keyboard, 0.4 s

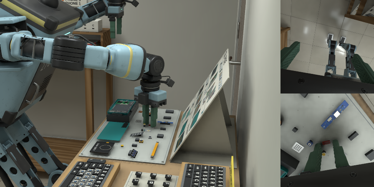R 41 535 1411, 1 100 0, 72 0 -69, 24. L -103 300 1893, 0 100 0, -17 0 -98, 110. Base. Camera 1405, 0 29 96, 100 -1 0

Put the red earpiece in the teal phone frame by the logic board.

R> f1 x14
